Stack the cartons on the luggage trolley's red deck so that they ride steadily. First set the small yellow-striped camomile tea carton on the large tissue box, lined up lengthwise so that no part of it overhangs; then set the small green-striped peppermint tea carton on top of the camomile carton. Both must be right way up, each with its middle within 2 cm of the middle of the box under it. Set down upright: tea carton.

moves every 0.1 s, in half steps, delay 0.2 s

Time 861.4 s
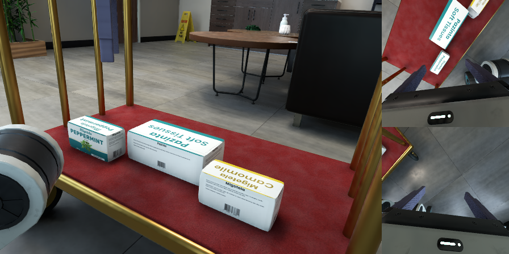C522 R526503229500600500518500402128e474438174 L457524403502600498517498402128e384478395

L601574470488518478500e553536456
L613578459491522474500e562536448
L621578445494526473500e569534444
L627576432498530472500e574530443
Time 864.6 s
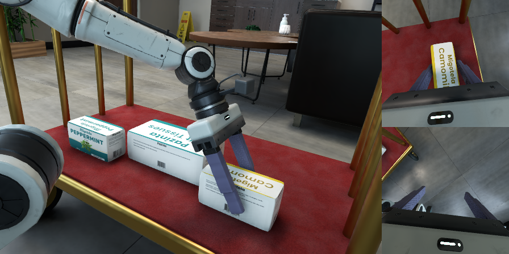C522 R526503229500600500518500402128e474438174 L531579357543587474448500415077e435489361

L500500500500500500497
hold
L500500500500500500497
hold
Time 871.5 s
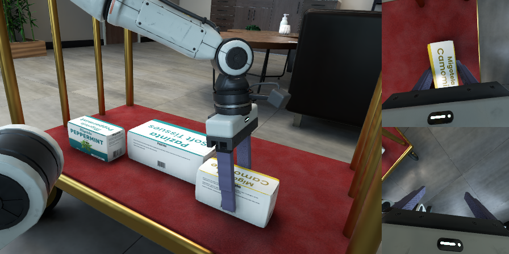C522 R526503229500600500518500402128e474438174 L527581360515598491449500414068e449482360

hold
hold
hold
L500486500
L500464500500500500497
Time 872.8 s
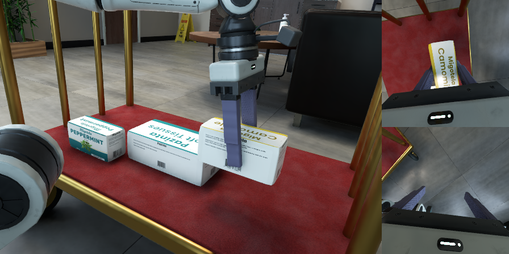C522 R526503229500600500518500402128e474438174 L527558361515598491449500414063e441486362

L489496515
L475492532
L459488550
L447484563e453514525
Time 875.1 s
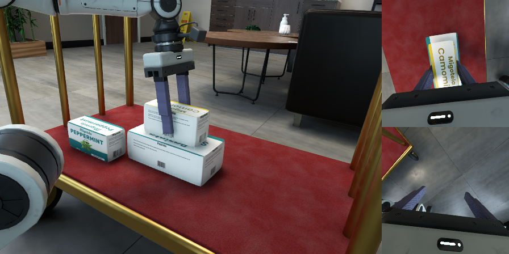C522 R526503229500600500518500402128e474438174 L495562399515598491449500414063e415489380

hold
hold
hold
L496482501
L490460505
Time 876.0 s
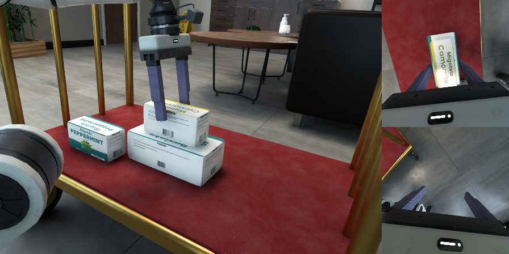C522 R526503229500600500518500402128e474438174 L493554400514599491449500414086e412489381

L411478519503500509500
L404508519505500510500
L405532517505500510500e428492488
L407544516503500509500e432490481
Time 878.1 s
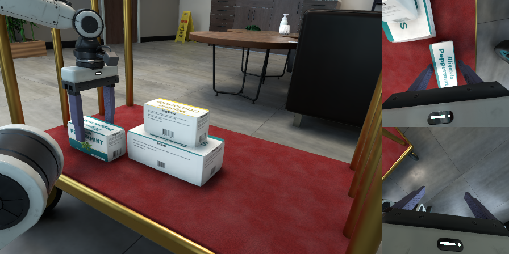C522 R526503229500600500518500402128e474438174 L442576411500600500448500415083e380485377

hold
L500500500500500500497
hold
L500500500500500500497
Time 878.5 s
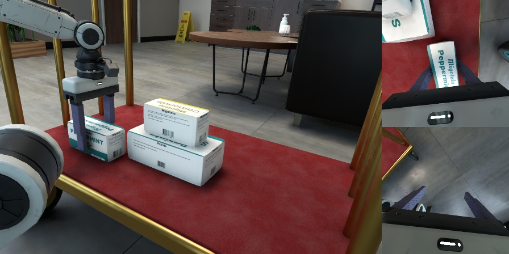C522 R526503229500600500518500402128e474438174 L442581411500600500447500415077e382485377

hold
L500500500500500500497
hold
L500500500500500500497
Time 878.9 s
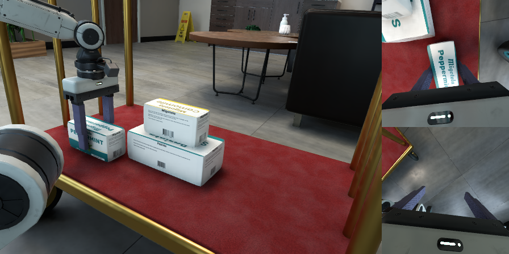C522 R526503229500600500518500402128e474438174 L442581412500600500447500415071e382485377

hold
L500500500500500500497
hold
hold
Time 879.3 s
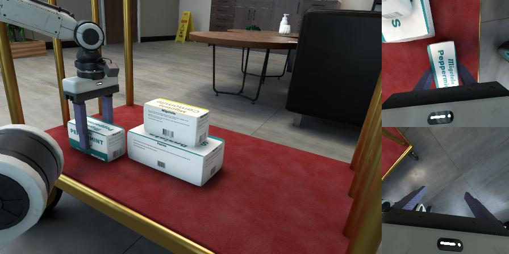C522 R526503229500600500518500402128e474438174 L442581412500600500447500415065e382485377

L500488500
L500466500e489498496
L501438502
L500412500
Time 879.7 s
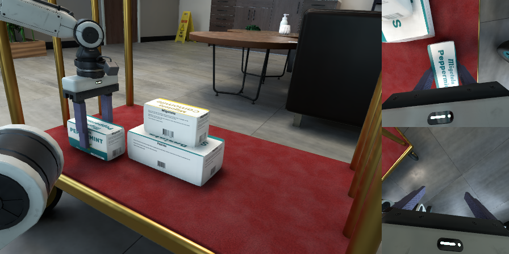C522 R526503229500600500518500402128e474438174 L442580411500600500447500415063e381485377

L504398499
L509394499
L513408498
L516432496e507498511
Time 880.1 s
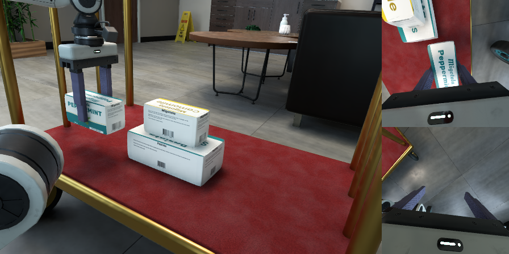C522 R526503229500600500518500402128e474438174 L443562411501600500447501415063e376482378

L513458498
L507482498
hold
hold
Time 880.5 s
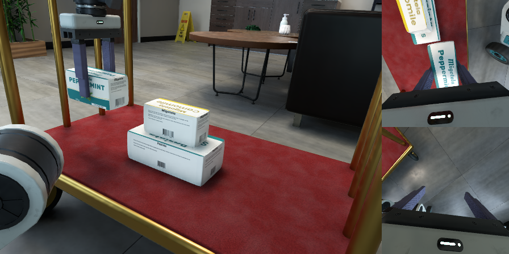C522 R526503229500600500518500402128e474438174 L446546411500600500447500415063e376481381

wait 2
L509482499
L524466497
L551458491500498500500
L576460484
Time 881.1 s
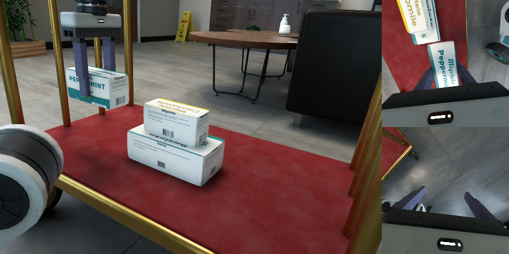C522 R526503229500600500518500402128e474438174 L446546411500600500447500415063e377481382

L591466482
L596472481
L598478480e598514509
L600486480
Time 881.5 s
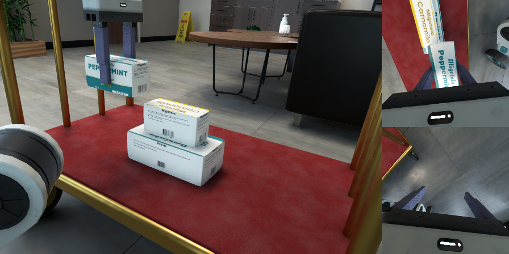C522 R526503229500600500518500402128e474438174 L461537407500600500448500414063e391484387

L601498479
L594510481501498498500
L571530486
L545544491
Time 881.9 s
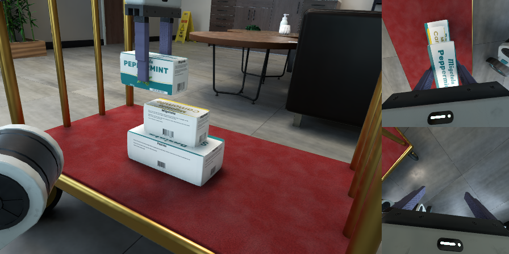C522 R526503229500600500518500402128e474438174 L480534403500600500448500414063e412486388

L521542494
L506530500
hold
L498504499
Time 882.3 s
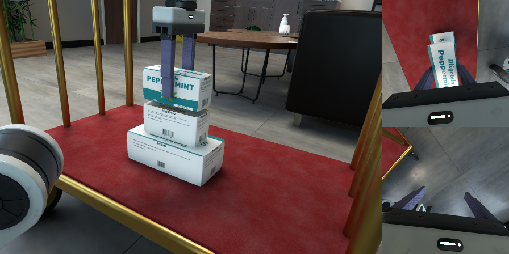C522 R526503229500600500518500402128e474438174 L494541400500600500449500414063e421486386

hold
hold
L500502500500500500521
hold
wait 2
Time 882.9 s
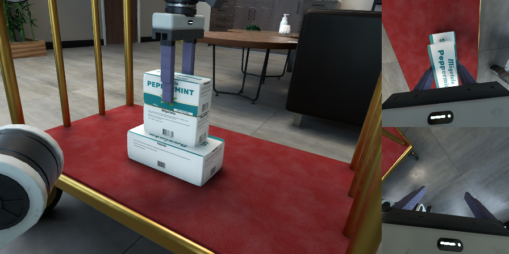C522 R526503229500600500518500402128e474438174 L494544400500600500449500414064e421486385

hold
hold
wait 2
L500480500
L500458500
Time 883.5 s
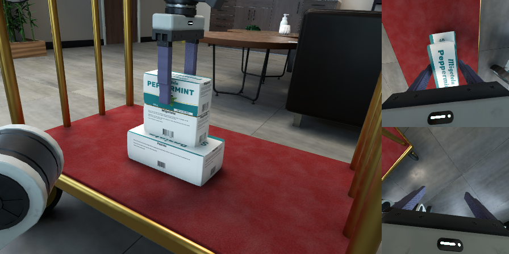C522 R526503229500600500518500402128e474438174 L494544400500600500449500414084e421486385

L500432500
L499416502
L499412502
L500416500e512466556
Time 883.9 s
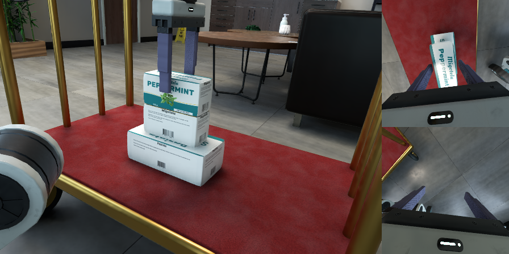C522 R526503229500600500518500402128e474438174 L494535400501600500449501414084e422485387

L500436500e502454574
L498458501e499460558
L500478500e499478529
hold
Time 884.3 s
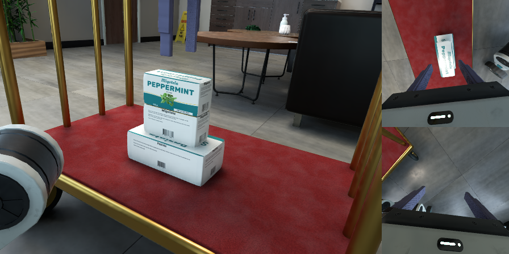C522 R526503229500600500518500402128e474438174 L494518400500600501449501414084e424479397

hold
hold
hold
hold
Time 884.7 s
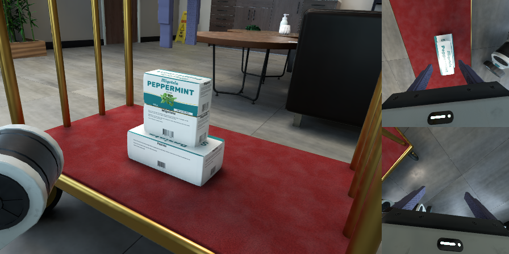C522 R526503229500600500518500402128e474438174 L494515400500600500449500414084e424476401

hold
hold
hold
hold
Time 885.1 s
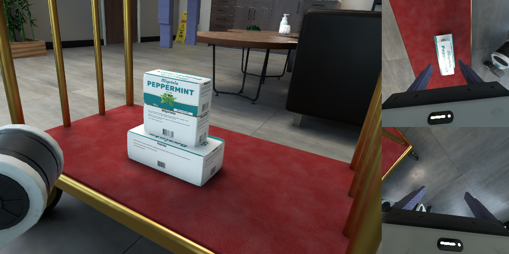C522 R526503229500600500518500402128e474438174 L494515400500600500449500414084e424476401

hold
hold
hold
hold
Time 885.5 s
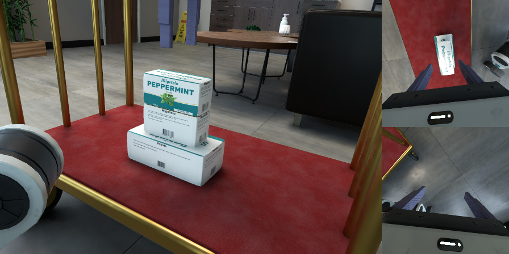C522 R526503229500600500518500402128e474438174 L494515400500600500449500414084e424476401

done
